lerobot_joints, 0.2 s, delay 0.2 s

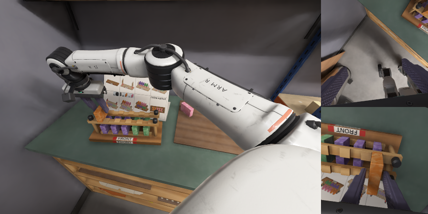R joints 99 0 -104 44 -89 84 -97, 646 -76 160, 21 -17 -96, 63 77 0, 39. L joints 143 27 -126 72 -45 100 -146, 480 216 404, 0 0 -100, 0 -100 0, 128. Torso joints 385. Base. Head -36 40. Camera 139 -50 533, 62 -45 -64, -59 -81 0
{"right_j1.pos": 98.9, "right_j2.pos": -0.1, "right_j3.pos": -104.4, "right_j4.pos": 44.2, "right_j5.pos": -89.4, "right_j6.pos": 84.3, "right_j7.pos": -96.7, "right_grip.pos": 31, "left_j1.pos": 143.3, "left_j2.pos": 27.1, "left_j3.pos": -125.7, "left_j4.pos": 72.4, "left_j5.pos": -45.1, "left_j6.pos": 99.5, "left_j7.pos": -146.0, "left_grip.pos": 100, "t1.pos": 384.5, "forward.pos": 0.0, "left.pos": 0.0, "turn_left.pos": 0.0, "pan.pos": -35.9, "tilt.pos": 39.9}

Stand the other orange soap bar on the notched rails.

{"right_j1.pos": 102.0, "right_j2.pos": 0.1, "right_j3.pos": -103.1, "right_j4.pos": 43.8, "right_j5.pos": -88.2, "right_j6.pos": 87.5, "right_j7.pos": -97.5, "right_grip.pos": 31, "left_j1.pos": 143.4, "left_j2.pos": 27.1, "left_j3.pos": -125.7, "left_j4.pos": 72.4, "left_j5.pos": -45.1, "left_j6.pos": 99.5, "left_j7.pos": -146.0, "left_grip.pos": 100, "t1.pos": 384.6, "forward.pos": -0.2, "left.pos": 0.1, "turn_left.pos": 0.0, "pan.pos": -35.9, "tilt.pos": 39.9}
